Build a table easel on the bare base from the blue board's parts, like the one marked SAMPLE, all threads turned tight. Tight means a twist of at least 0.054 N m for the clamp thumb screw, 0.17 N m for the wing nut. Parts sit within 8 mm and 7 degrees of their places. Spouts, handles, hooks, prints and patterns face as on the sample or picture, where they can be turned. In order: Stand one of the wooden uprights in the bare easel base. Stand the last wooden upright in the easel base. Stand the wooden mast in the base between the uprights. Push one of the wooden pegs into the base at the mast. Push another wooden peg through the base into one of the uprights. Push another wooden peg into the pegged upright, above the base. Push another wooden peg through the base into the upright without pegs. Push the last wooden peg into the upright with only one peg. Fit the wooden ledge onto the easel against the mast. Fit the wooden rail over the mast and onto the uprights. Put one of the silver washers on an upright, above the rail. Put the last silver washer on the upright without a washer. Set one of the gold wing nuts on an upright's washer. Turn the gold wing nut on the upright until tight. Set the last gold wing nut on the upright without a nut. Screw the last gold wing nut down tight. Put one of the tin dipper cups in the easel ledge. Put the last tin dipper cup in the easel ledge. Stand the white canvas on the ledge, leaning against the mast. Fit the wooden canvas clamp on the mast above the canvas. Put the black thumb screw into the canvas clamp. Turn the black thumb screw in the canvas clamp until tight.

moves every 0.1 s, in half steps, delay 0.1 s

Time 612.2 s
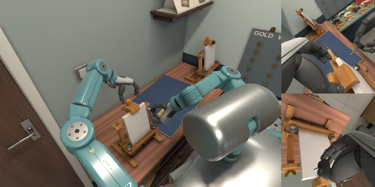C540 R503646391438534570475577441017t516529624i524561626m506562625e590619415 L475633402513598487429500430065t515494624i524413625m506413625e444603325

R464496474532488494500
R467498478530488494500
R475500483524492495500
R483498489514494497500
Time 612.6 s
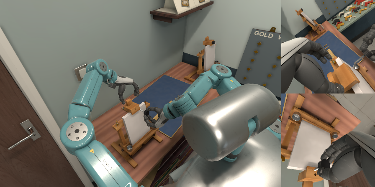C540 R495644386432521570485590459017t516529624i524561626m506562625e577613411 L475633402513598487429500430065t515494624i524413625m506413625e444603325

R494498494506496500500
hold
hold
hold
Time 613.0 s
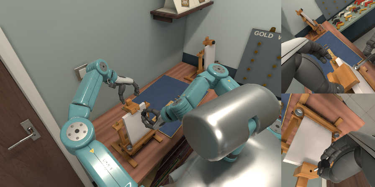C540 R493644384430517570487593465017t516529624i524561626m506562625e574612410 L475633402513598487429500430065t515494624i524413625m506413625e444603325

hold
L500502500
L500508500
L502518498
L502534496498498498500
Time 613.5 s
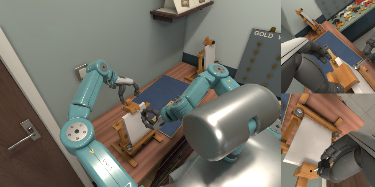C540 R493644384430517570487593464017t516529624i524561626m506562625e574612410 L475634402513598488429500430065t515494624i524413625m506413625e444603325

L504546494496498496500
L504548496
L504542496498500498500e490516493
R500500500 L504530496e494506496
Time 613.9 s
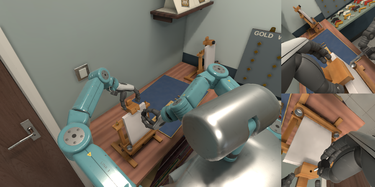C540 R493644384430517570487593464017t516529624i524561626m506562625e574612410 L476643401514598486429500429065t515494624i524413625m506413625e441607324

L504518496
L502510498
hold
hold
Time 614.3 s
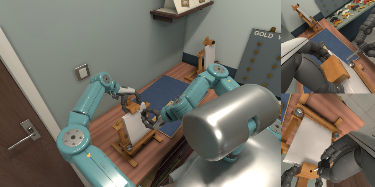C540 R493644384430517570487593464017t516529624i524561626m506562625e574612410 L477647401515598485429500429065t515494624i524413625m506413625e440609323

hold
Lt500494500i500506500m500505500
hold
Lm500505500
Lt500495500i500505500m500505500
Lt500496500i500505500m500505500
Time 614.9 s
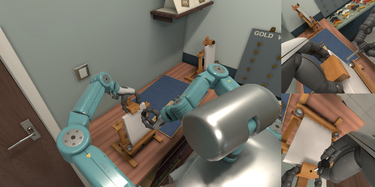C540 R493644384430517570487593464017t516529624i524561626m506562625e574612410 L477647401515598485429500429055t515488624i524418625m506417626e440609323

Rt503514496m499496499 Lt500496500i500505500m500505500
Lt500495500i500502500m500503499
Lt501482498i499508499m500508498
Lt502469493i499514498m500513496
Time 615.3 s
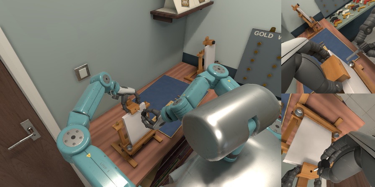C540 R493644384430517570487593464017t516529624i524561626m506562625e574612410 L477647401515598485429500429051t515487624i524421625m506421626e440609323

Lt503465491i498516497m500516495
Lt503465491i498518497m500518495
Li498519497
Lm499518495
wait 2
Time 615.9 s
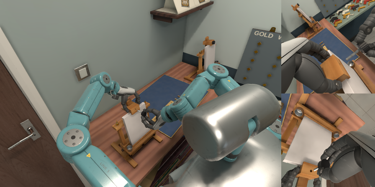C540 R493644384430517570487593464017t516529624i524561626m506562625e574612410 L477647401515598485429500429048t515485624i524422625m506422625e440609323

R498500502500502498500
R494500506
R488502509498502496500
R487502513496502496500
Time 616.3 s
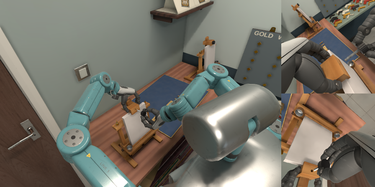C540 R492644385431518570488593464017t516529624i524561626m506562625e573612410 L477647401515598485429500429048t515485625i523422625m506422625e440609323

R489502513
R491502511
R492502508
R492502506
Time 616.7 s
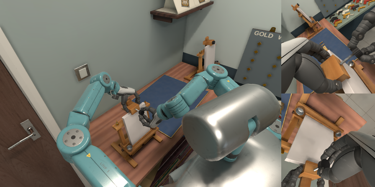C540 R490645388432520571489592463017t516529624i524561626m506562625e573613409 L477647401515598485429500429048t515485625i523422625m506422625e440609323

R494502506
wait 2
R500500500
Rt502514497
hold
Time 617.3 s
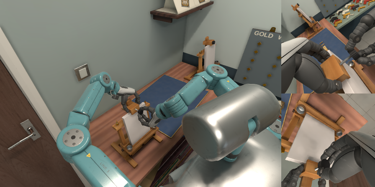C540 R489645389432520571489592463017t516529624i524561626m506562625e573613410 L477647401515598485429500429048t515485625i523422625m506422625e440609323

hold
R496500502
R494502506498500498500
R491504511
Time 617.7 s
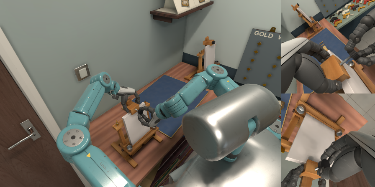C540 R489645389432520571489592463017t516530625i524561626m506562625e573613410 L477647401515598485429500429048t515485625i523422625m506422625e440609323

R487504515498502498500
R483504515498502496500
R483504515
R487502513
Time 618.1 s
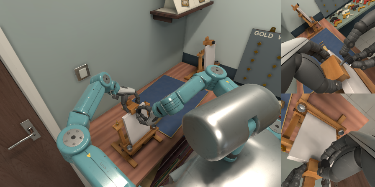C540 R486646392433523571490592461017t516530625i524561626m506562625e572614409 L477647401515598485429500429048t515485625i523422625m506422625e440609323

R492502508496502502500
R498500502481506519500
R500500500466512536500
R500502502457516545500
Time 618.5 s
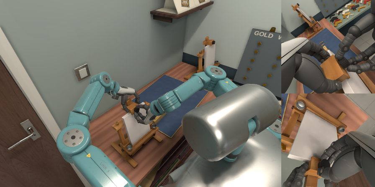C540 R484646393433523571485589457017t515530625i524561626m506562625e573616410 L476647401515598485429500429048t515485625i523422625m506422625e440609323

R500500502455516547500
R500500500455514547500
R500500500455514547500
R500500502457516547500
